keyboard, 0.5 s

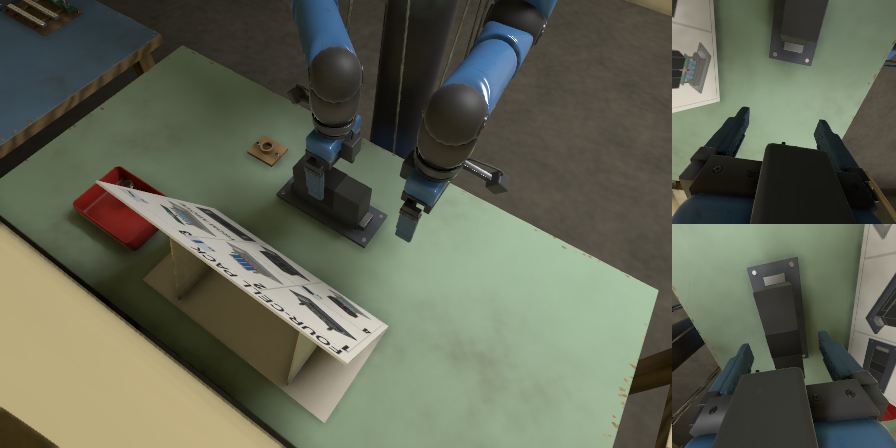R 8 630 483, 0 100 -1, -56 -1 -83, 94. L 156 602 384, 0 100 0, 56 0 83, 94. Base. Camera 744, 2 86 51, 100 -2 0

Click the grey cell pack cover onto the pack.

R> a33 r53 w22
